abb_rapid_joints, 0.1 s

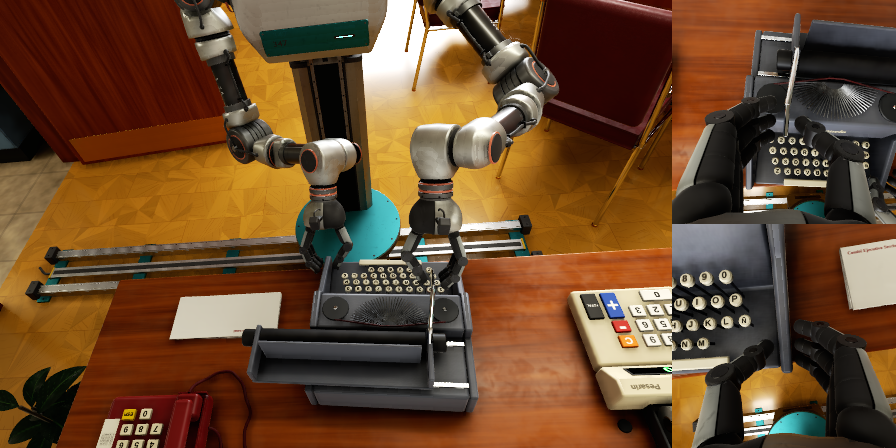R joints 22 -5 -50 94 -15 -91 144, 588 -4 52, 56 -5 -82, -9 -100 0, 23, tips 0 -21 145, 23 20 146, 0 20 146, -23 20 146. L joints 53 34 -45 89 -141 78 -58, 713 210 165, 58 -5 -81, -8 -100 0, 21, tips 0 22 144, 23 -17 146, 0 -17 146, -23 -17 146. Torso joints 705. Camera 1149 106 851, -64 -8 -76, 0 99 -11
T_ROB_R: MoveAbsJ [21.5,-4.8,-50.4,93.7,-14.7,-91.2,143.7], vmax, fine, tool0;
T_ROB_R: g_MoveTo 23.2;
T_ROB_R: Set_thumb [0.0,-21.0,144.7];
T_ROB_R: Set_index [23.0,19.9,146.2];
T_ROB_R: Set_middle [0.0,19.9,146.2];
T_ROB_R: Set_ring [-23.0,19.9,146.2];
T_ROB_L: MoveAbsJ [52.7,33.6,-45.0,89.0,-141.4,77.8,-58.3], vmax, fine, tool0;
T_ROB_L: g_MoveTo 21.3;
T_ROB_L: Set_thumb [0.0,21.8,144.2];
T_ROB_L: Set_index [23.0,-17.2,146.3];
T_ROB_L: Set_middle [0.0,-17.2,146.3];
T_ROB_L: Set_ring [-23.0,-17.2,146.3];
Set_torso [705.4];

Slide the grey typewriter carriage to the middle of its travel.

T_ROB_R: MoveAbsJ [21.6,-4.8,-50.3,93.0,-14.7,-90.5,143.8], vmax, fine, tool0;
T_ROB_R: g_MoveTo 15.9;
T_ROB_R: Set_thumb [0.0,-17.0,144.7];
T_ROB_R: Set_index [23.0,15.9,146.2];
T_ROB_R: Set_middle [0.0,15.9,146.2];
T_ROB_R: Set_ring [-23.0,15.9,146.2];
T_ROB_L: MoveAbsJ [52.6,33.4,-45.1,88.3,-141.7,77.0,-58.5], vmax, fine, tool0;
T_ROB_L: g_MoveTo 15.0;
T_ROB_L: Set_thumb [0.0,19.6,144.2];
T_ROB_L: Set_index [23.0,-13.2,146.3];
T_ROB_L: Set_middle [0.0,-13.2,146.3];
T_ROB_L: Set_ring [-23.0,-13.2,146.3];
